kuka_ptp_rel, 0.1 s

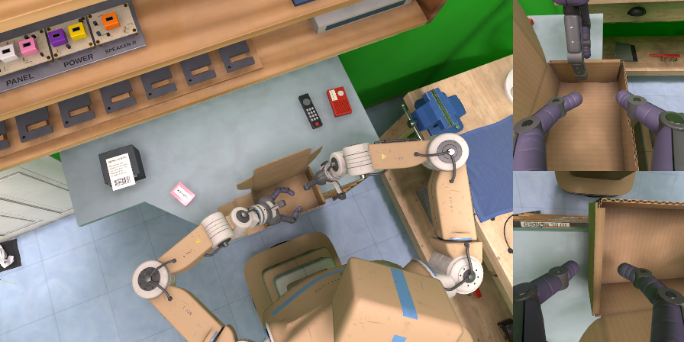R joints 108 20 -104 102 -68 14 84, 386 -115 947, 0 18 -98, 0 98 18, 43, tips 0 -30 146, 0 30 147. L joints 83 35 -89 116 -34 1 169, 356 -16 987, 5 -82 -56, -100 -5 -1, 37, tips 0 28 145, 0 -26 145. Torso joints 492. Base. Camera 239 173 2087, 23 -10 -97, -37 -93 1

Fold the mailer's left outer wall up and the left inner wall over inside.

R: PTP_REL {A1 0.60, A2 0.51, A3 1.40, A4 0.01, A5 -0.67, A6 1.17, A7 3.03}
R: GRIP(44.6)
L: PTP_REL {A1 -1.48, A2 4.08, A3 0.35, A4 4.14, A5 1.12, A6 -2.77, A7 -0.26}
L: GRIP(43.7)
